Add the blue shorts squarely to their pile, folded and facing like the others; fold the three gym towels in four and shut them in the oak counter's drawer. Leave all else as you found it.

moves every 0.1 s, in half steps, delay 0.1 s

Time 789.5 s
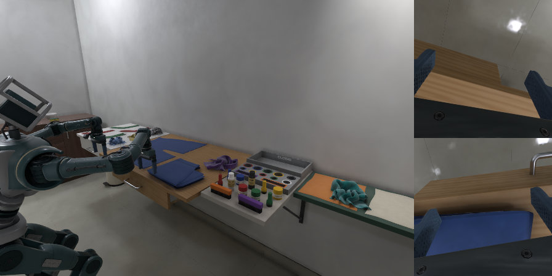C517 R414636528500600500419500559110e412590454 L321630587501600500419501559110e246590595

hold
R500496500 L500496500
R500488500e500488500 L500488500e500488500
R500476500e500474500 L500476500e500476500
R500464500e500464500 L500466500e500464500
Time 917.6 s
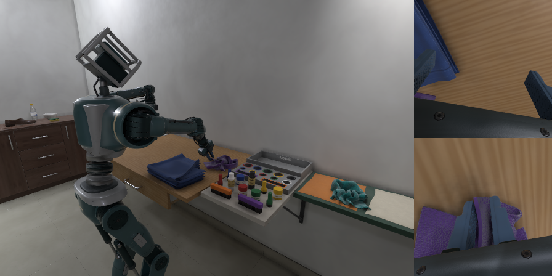C517 R507645595535586536561449561018e484567506 L408582598500600500475500597110e334542602

R500504502
R502504502500500500496
R502504502
R502504502
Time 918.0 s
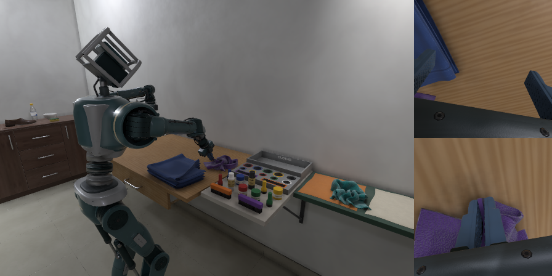C517 R507646595535586536561449561006e483568507 L408582598500600500475500597110e334542602

hold
hold
R500500500500500500495
hold
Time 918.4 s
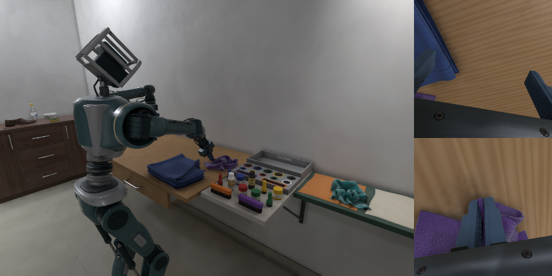C517 R507647595535586536561449561004e483569507 L408582598500600500475500597110e334542602

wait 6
R502500500
hold
hold
hold
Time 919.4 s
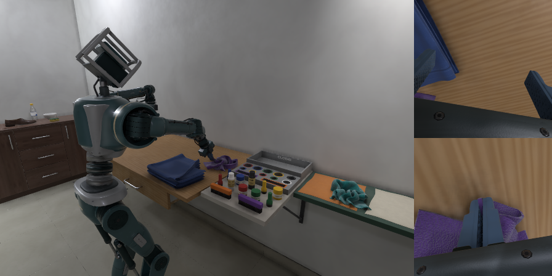C517 R507647596535586536561450562003e483569507 L408582598500600500475500597110e334542602

R500486498
R501470494
R503460492
R503462494
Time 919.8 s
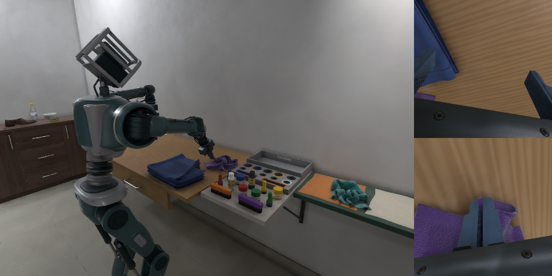C517 R507642595535586536561449561003e485566506 L408582598500600500475500597110e334542602

R503460494
R503460494
R503458492e515466492
R503458494
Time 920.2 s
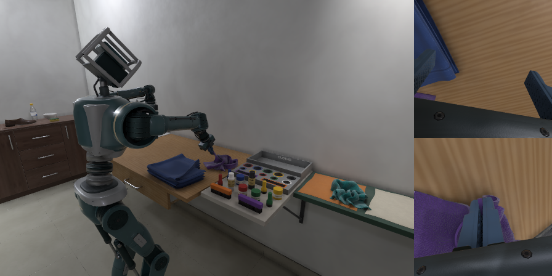C517 R508634593535586536561449561003e489560504 L408582598500600500475500597110e334542602

R503456492
R501454492
R503452492
R505450493
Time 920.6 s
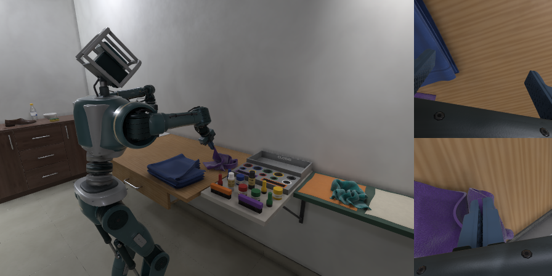C517 R508624592535586536561449561003e492553501 L408582598500600500475500597110e334542602

R505450493500500498500
R507448491
R507444491502500498500
R507442491
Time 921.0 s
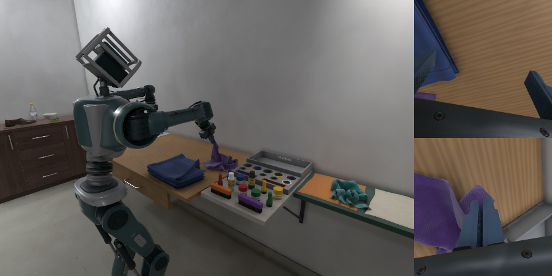C517 R510613590536586537560449561003e495547498 L408582598500600500475500597110e334542602

R505442491502500498500
R508442489
R507440491
R505438491502500498500
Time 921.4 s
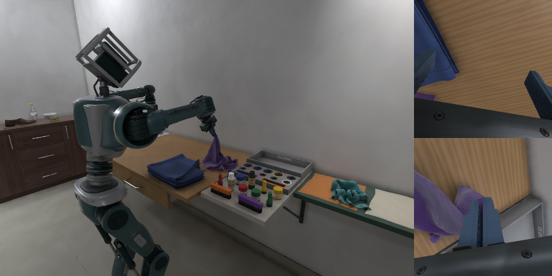C517 R511602588537585538559447561003e497540494 L408582598500600500475500597110e334542602

R505440491
R505440491
R505440493502500498500
R503440492
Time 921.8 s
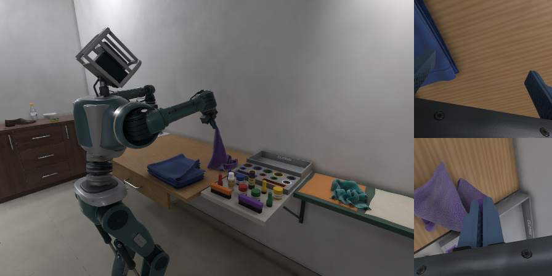C517 R512586586538584539559446560003e498534491 L408582598500600500475500597110e334542602

R499442494502500498500
R499442494502502498500e493466491
R499444496503502496500
R499444496503500496500
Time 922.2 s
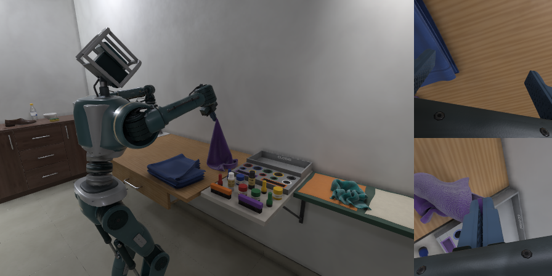C517 R512574584539583540559444559003e498527488 L408582598500600500475500597110e334542602

R497444495503500496500
R497444495503500496500
R496444497505500497500
R496444497505500497500
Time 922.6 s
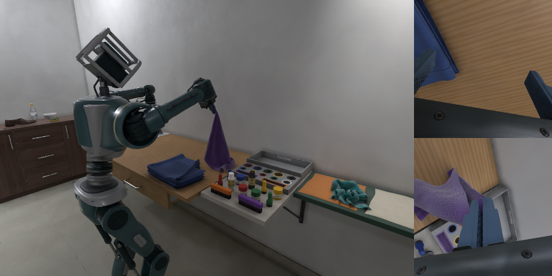C517 R512562584541581542557441558003e496522486 L408582598500600500475500597110e334542602

R497444495503500494500
R497446495503500496500
R494446497505500497500
R494446497505500497500
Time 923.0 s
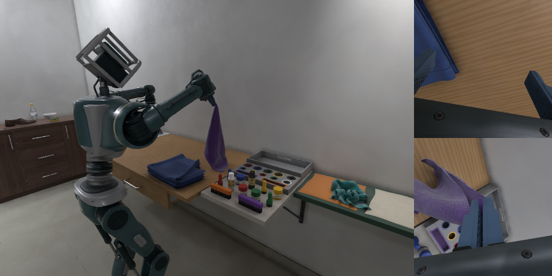C517 R511550583543579544555439556003e495517485 L408582598500600500475500597110e334542602

R494446497503500496500
R492446497503500496500
R492444499505500495500
R492446499
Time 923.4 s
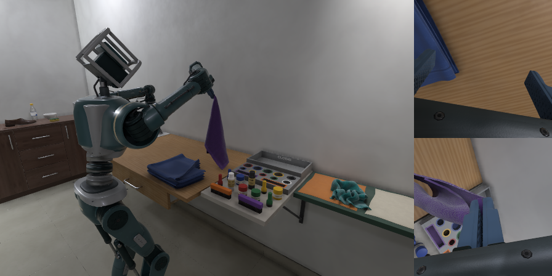C517 R509538582545577546554436555003e492513484 L408582598500600500475500597110e334542602

R490446499503500496500
R490450499505500497500
R494470499
R498490500
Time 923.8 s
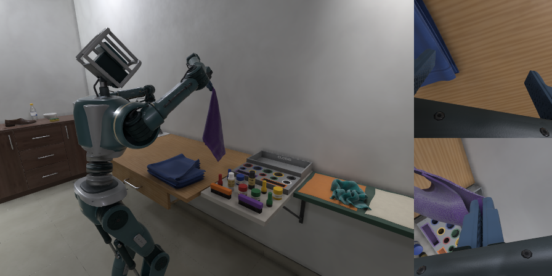C517 R508528582547575548552433553003e489508484 L408582598500600500475500597110e334542602

hold
hold
hold
hold
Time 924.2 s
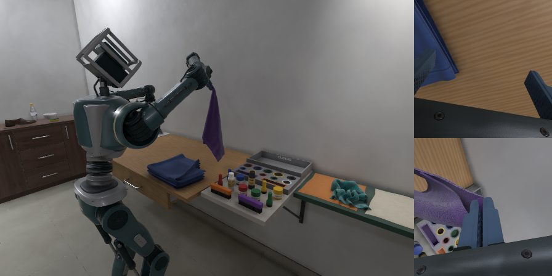C517 R507527582547574548552433553003e489508484 L408582598500600500475500597110e334542602

hold
hold
hold
hold
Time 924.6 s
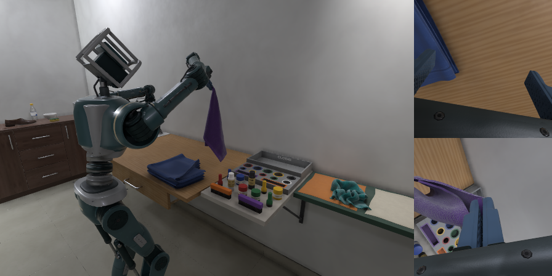C517 R507527582547574548552433553003e489508484 L408582598500600500475500597110e334542602

hold
hold
hold
hold
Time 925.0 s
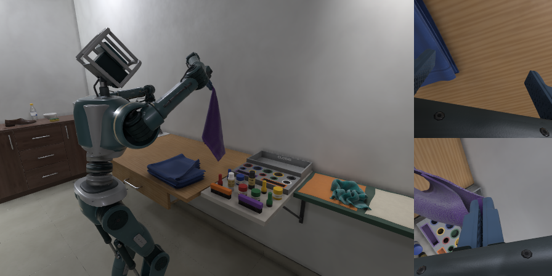C517 R507527582547574548552433553003e489508484 L408582598500600500475500597110e334542602

hold
hold
hold
hold
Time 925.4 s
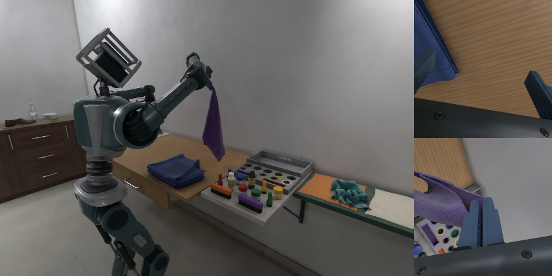C517 R507527582547574548552433553003e489508484 L408582598500600500475500597110e334542602

hold
hold
hold
hold
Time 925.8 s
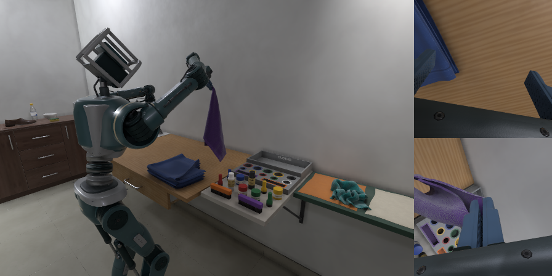C517 R507527582547574548552433553003e489508484 L408582598500600500475500597110e334542602

hold
hold
hold
hold
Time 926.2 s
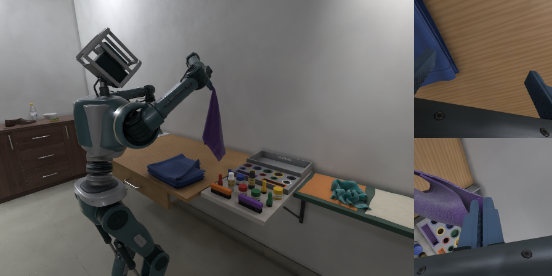C517 R507527582547574548552433553003e489508484 L408582598500600500475500597110e334542602

hold
hold
hold
hold
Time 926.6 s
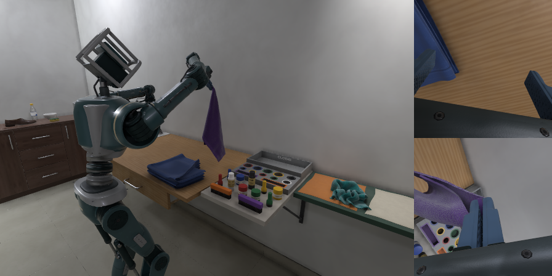C517 R507527582547574548552433553003e489508484 L408582598500600500475500597110e334542602

hold
hold
hold
hold
